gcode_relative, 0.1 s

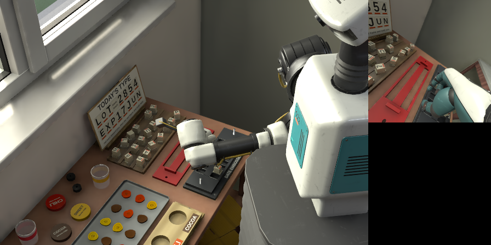R 226 -442 72, 10 -8 -99, -51 -86 1, 13, tips 15 27 124, 15 67 126, 6 43 72, -10 40 63, -22 39 57. Base. Camera 376 746 1275, -8 -74 -67, -99 11 -1

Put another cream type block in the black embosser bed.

G91 G1 X18.9 Y-10.2 Z0.1 A0.0 B-0.2 C1.6 S12.9
M100 (ring) 0.0 -0.1 1.2
M100 (little) -0.1 0.0 0.9
